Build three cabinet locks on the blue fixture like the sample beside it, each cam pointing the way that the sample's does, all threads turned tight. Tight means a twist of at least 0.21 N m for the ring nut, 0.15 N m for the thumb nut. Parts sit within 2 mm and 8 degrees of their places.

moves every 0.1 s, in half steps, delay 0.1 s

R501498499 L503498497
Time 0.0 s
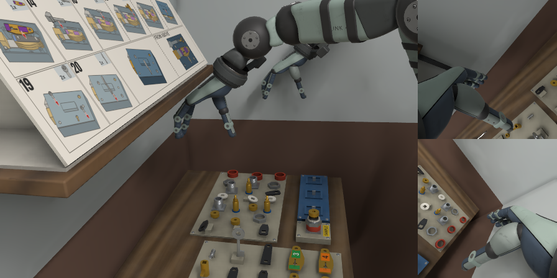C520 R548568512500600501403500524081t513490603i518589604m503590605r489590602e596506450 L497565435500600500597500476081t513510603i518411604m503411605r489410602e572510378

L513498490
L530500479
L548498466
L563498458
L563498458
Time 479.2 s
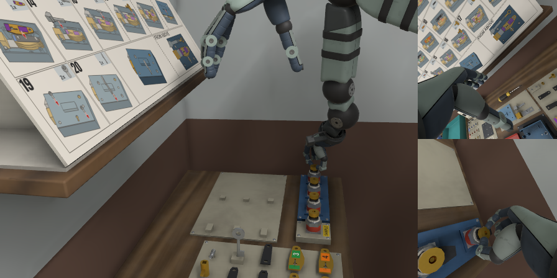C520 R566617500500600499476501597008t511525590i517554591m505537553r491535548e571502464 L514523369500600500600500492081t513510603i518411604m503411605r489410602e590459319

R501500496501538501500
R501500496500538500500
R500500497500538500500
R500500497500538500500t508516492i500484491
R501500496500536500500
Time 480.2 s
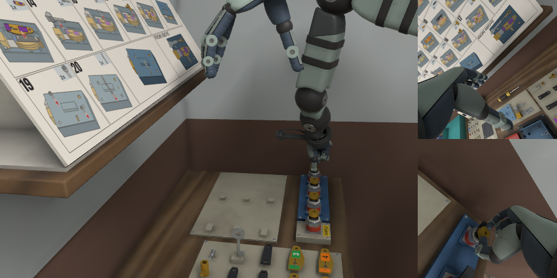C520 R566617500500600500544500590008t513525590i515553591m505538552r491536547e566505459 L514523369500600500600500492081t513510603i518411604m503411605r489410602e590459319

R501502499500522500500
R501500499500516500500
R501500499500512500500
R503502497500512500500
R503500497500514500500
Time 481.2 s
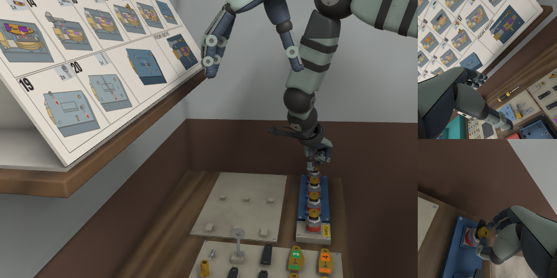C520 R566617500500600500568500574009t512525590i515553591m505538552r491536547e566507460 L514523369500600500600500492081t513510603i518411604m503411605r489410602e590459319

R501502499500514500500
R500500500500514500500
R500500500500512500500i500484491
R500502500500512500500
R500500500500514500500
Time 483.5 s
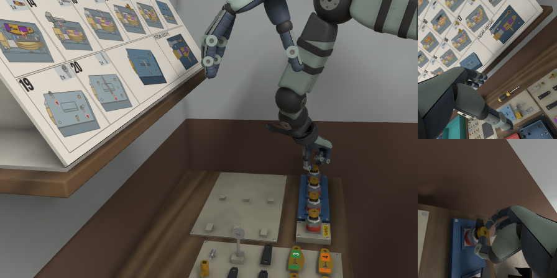C520 R566617499501600500582500557009t514525590i517553591m505538552r491536547e566509462 L514523369500600500600500492081t513510603i518411604m503411605r489410602e590459319

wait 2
Rt507516492
Rt504508497i500492496
Rt500499500i500499500
Ri500501500
Rt500499500
Rt500499500i500502500
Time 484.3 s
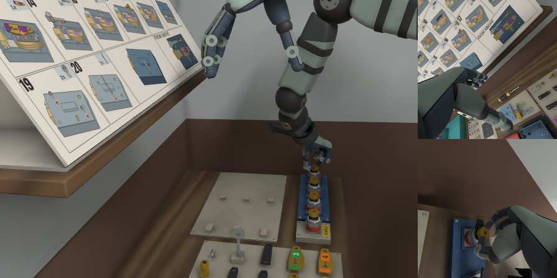C520 R566617499501600500582500557010t514524590i517553591m505538552r491536547e566509462 L514523369500600500600500492081t513510603i518411604m503411605r489410602e590459319

Rt500498500i500502500
Rt500494501i500505500
Rt500495500i500504500
Rt500497500i499503500m500499503r500499503
Ri498501500m500498506r500498505
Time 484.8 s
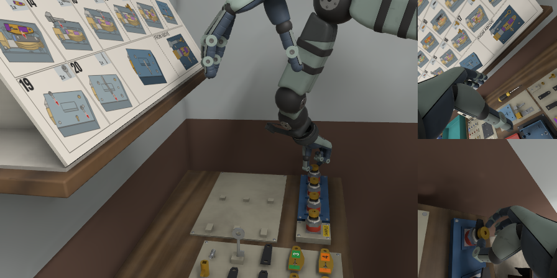C520 R566617499501600500582500557017t514519591i517558591m505538552r491536547e566509462 L514523369500600500600500492081t513510603i518411604m503411605r489410602e590459319

R503486497501502501500t500501500i498501500m500499507r500498506
R501464496501504501500i498501500m500499506r500499505
R500436489t499497500i498504500m500500504r500500504
R502410476500500500500m500500503r500500502
R502402456
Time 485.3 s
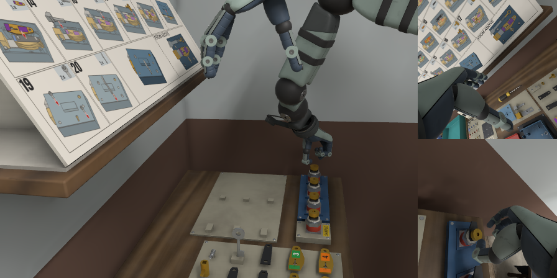C520 R566610499500600500583500555018t514519591i514560591m505536561r491534554e568503461 L514523369500600500600500492081t513510603i518411604m503411605r489410602e590459319

R502408439t500498500r500500501
R502428428i500501500
R502452425
R500474443
R502490476
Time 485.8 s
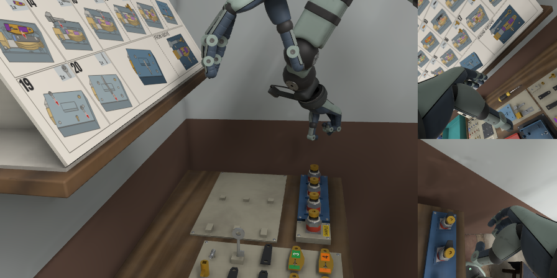C520 R567589483500600501583500555023t513515591i513564591m505537562r491534556e575484453 L514523369500600500600500492081t513510603i518411604m503411605r489410602e590459319

hold
hold
R501500499
hold
R501498496
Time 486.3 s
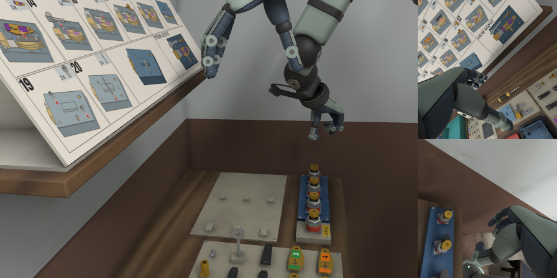C520 R567588480500600500583500555023t513515591i513564591m505537562r491534556e575483451 L514523369500600500600500492081t513510603i518411604m503411605r489410602e590459319

R500498494
R500500494
hold
hold
R501498501500494500500
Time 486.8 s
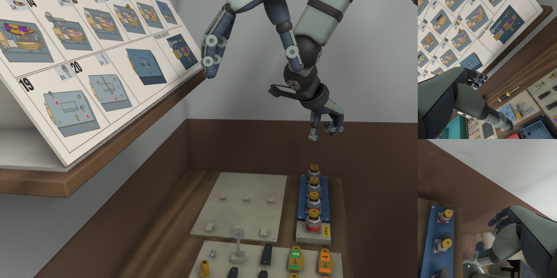C520 R566588479500600500583500555023t513515591i513564591m505537562r491534556e575483451 L514523369500600500600500492081t513510603i518411604m503411605r489410602e590459319

R499500507500472500500t500501500i500498500
R496504516499446501500t501505499i501495499m500500499r500500498
R494518520499428501500t500501500i500499500m499500500r500499500
R496532521501416501500m500500501
R496546518501412501500m500500501r500500501
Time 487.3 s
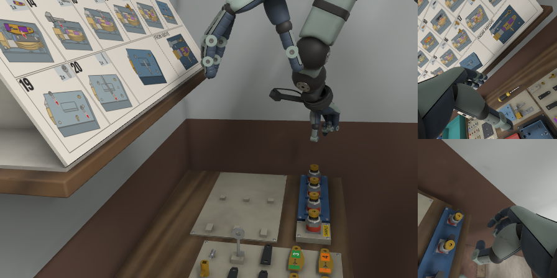C520 R565590483500600499559500581019t514517590i514561591m505537562r491534555e575482450 L514523369500600500600500492081t513510603i518411604m503411605r489410602e590459319

R496554516500412500500
R497558511500412500500
R497558508500414503500
R499554504500422503500e521540564
R501548501501430501500e515534547
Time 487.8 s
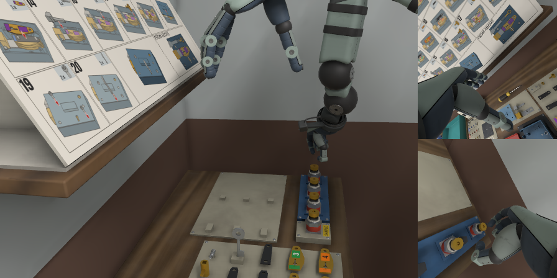C520 R564606487500600499480501598021t513516591i514562591m505537563r491534556e574490459 L514523369500600500600500492081t513510603i518411604m503411605r489410602e590459319

R503540500501434501500e525532548
R501532499500436500500e545532560
R500528500499436501500e548536560
R500526500500450503500e534538545
R500524500501476501500e515534527
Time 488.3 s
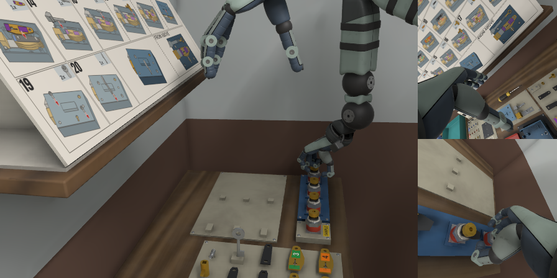C520 R564617488501600500426501568021t513516591i514562591m505537563r491534556e583500474 L514523369500600500600500492081t513510603i518411604m503411605r489410602e590460319

R500518497e504524513
R499508496e500512506
R500500497e499504501
hold
hold
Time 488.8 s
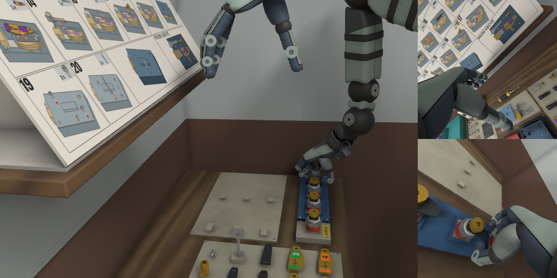C520 R563621488500600500420500560021t513516591i514562591m505537563r491534556e585504478 L514523369500600500600500492081t513510603i518411604m503411605r489410602e590459319

hold
hold
hold
hold
R500498497
R499498499500498500500
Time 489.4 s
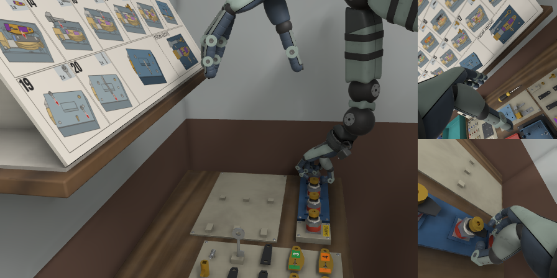C520 R563621488500600500420500560021t513516591i514562591m505537563r491534556e585504478 L514523369500600500600500492081t513510603i518411604m503411605r489410602e590459319

R496498499
R496498499
R497498500
R499498499
R499498499
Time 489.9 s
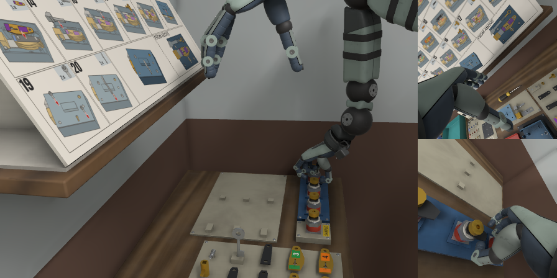C520 R562621488500600500419500559021t513516591i514562591m505537563r491534556e584504477 L514523369500600500600500492081t513510603i518411604m503411605r489410602e590459319

R499498499
R499498499
R499498499
R499498499
R497498500
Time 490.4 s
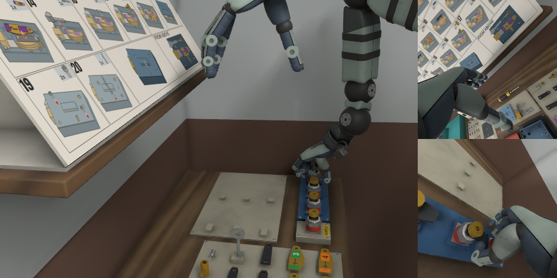C520 R561621488500600500419500559021t513516591i514562591m505537563r491534556e584504477 L514523369500600500600500492081t513510603i518411604m503411605r489410602e590459319

R497498500
R497498497t501500500
hold
Rt501501500
R501498499
hold
Rt502501500
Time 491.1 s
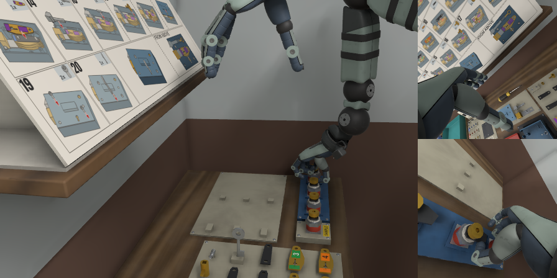C520 R561621488500600500419500559022t513516591i514562591m505537563r491534556e583504476 L514523369500600500600500492081t513510603i518411604m503411605r489410602e590459319

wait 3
R506498497
R509494497
R507476496t501502499
R507458504t500501500
R517460537t499500500
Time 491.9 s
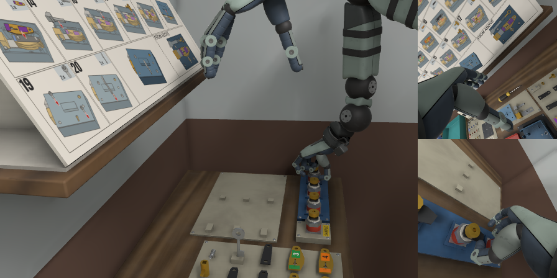C520 R562618488500600500419500559021t515517590i514562591m505537563r491534556e584502476 L514523369500600500600500492081t513510603i518411604m503411605r489410602e590459319

R528476574
R532504586
R529528578
R518536547
R508532514
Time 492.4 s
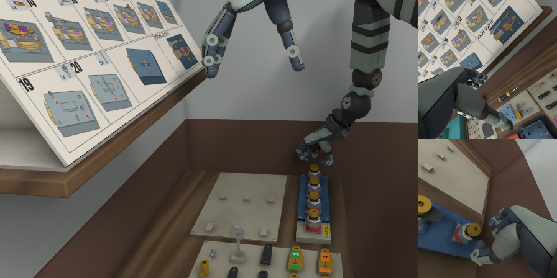C520 R568617507500600500419500559021t514517591i514562591m505537563r491534556e591502480 L514523370500600500600500492081t513510603i518411604m503411605r489410602e590459319

R503516497
R501502496
hold
hold
R501500499499502501500
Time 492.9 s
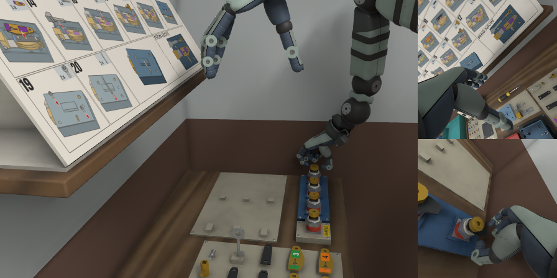C520 R568621507500600500419500559021t514517591i514562591m505537563r491534556e592506482 L514523369500600500600500492081t513510603i518411604m503411605r489410602e590459319

R499500499
R497498497
R497496497
R496498499
hold
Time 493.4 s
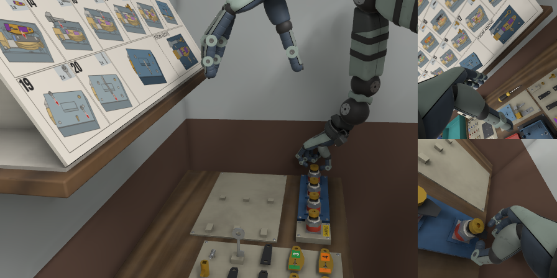C520 R567621507500600499420500559021t514516591i514562591m505537563r491534556e592506482 L514523369500600500600500492081t513510603i518411604m503411605r489410602e590459319

R500498500
R499498499
hold
R499496499
R499496499
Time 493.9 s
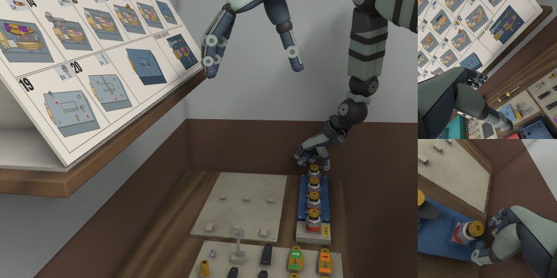C520 R566621508500600499420500559021t513516591i514562591m505537563r491534556e592507482 L514523369500600500600500492081t513510603i518411604m503411605r489410602e590459319

R496498499
Rt500499500
R499498499
R497498497
hold
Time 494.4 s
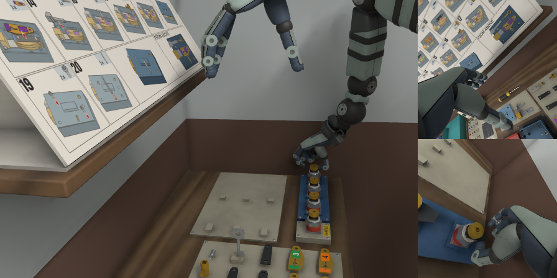C520 R565621508500600499419500559022t513515591i514562591m505537563r491534556e591506482 L514523369500600500600500492081t513510603i518411604m503411605r489410602e590459319

hold
Rt501501500
Rt502501500
R501498499
R506498497
R509494497
R509478497
R503456497500498500500t500499500i500502500
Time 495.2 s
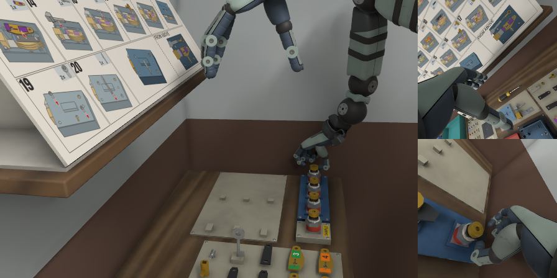C520 R566620508500600499419500559021t514516591i514562591m505537563r491534556e591506482 L514523369500600500600500492081t513510603i518411604m503411605r489410602e590459319

R501434493500486500500t499495500i500505500
R504420487500474500500t498492502i499509502
R507416479500468500500t498489506i499511506e513438470
R507420468500466500500t499488510i499511510
R509426455500464500500t500489511i500511511
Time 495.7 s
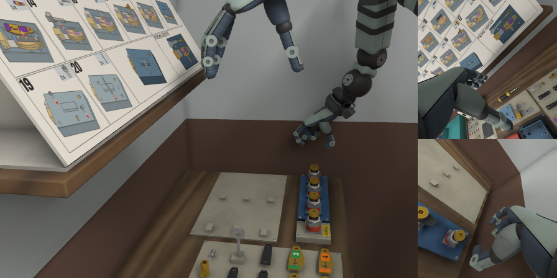C520 R567603505500600500411500545033t513509593i513571594m505537563r491534556e592492475 L514523369500600500600500492081t513510603i518411604m503411605r489410602e590459319

R509434446500464500500t501489508i500510508
R510452442500464500500t501490503i501507503
R510472448500466500500t500492500i500506499
R507488468499480501500i500504499
hold
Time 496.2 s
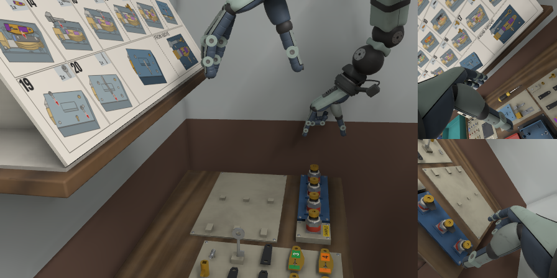C520 R569588491500600500401500512059t513491604i513587604m505537563r491534556e595481467 L514523369500600500600500492081t513510603i518411604m503411605r489410602e590460319

hold
hold
hold
hold
hold
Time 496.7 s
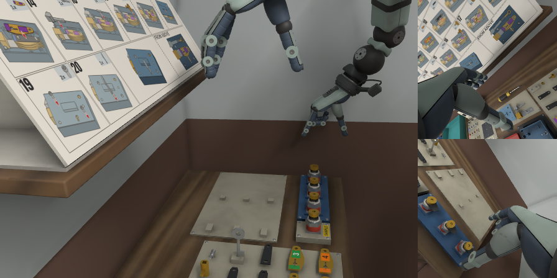C520 R569588491499600500401499511061t513490603i513589604m505537563r491534556e595480467 L514523369500600500600500492081t513510603i518411604m503411605r489410602e590460319

hold
hold
hold
hold
hold
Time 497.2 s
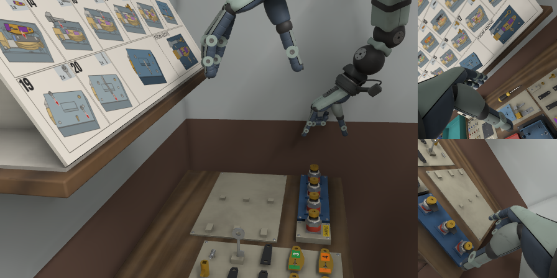C520 R569588491499600500401499511061t513490603i513589604m505537563r491534556e595480467 L514523369500600500600500492081t513510603i518411604m503411605r489410602e590459319

hold
hold
hold
hold
hold
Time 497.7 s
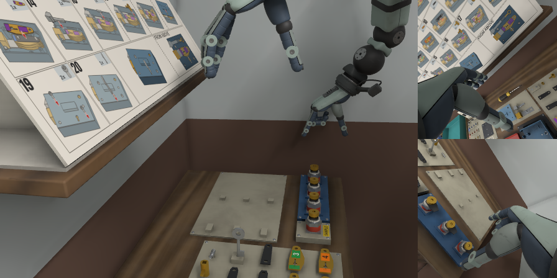C520 R569588491499600500401499511061t513490603i513589604m505537563r491534556e595480467 L514523369500600500600500492081t513510603i518411604m503411605r489410602e590459319

done
